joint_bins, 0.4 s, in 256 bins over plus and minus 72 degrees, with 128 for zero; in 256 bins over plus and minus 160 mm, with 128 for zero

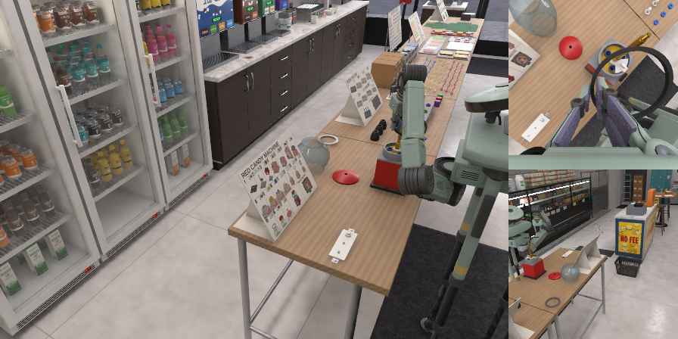R joints -75 116 26 106 34 111 -22, 457 -13 353, 16 -32 -94, -75 -65 9, 9. Torso joints 566. Base. Camera 259 1405 998, 43 -73 -53, -87 -50 -3

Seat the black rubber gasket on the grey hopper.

144 136 138 128 134 119 116 0 129 128 128 128
